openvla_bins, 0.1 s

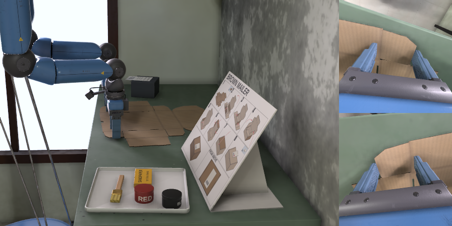R -193 61 1699, -3 94 35, -20 -35 92, 76. L -252 -29 1978, 0 97 26, -20 -25 95, 76. Base. Camera 593, 2 -95 -30

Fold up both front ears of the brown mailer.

129 129 124 127 124 125 203 126 130 123 128 125 127 203 128 128 128
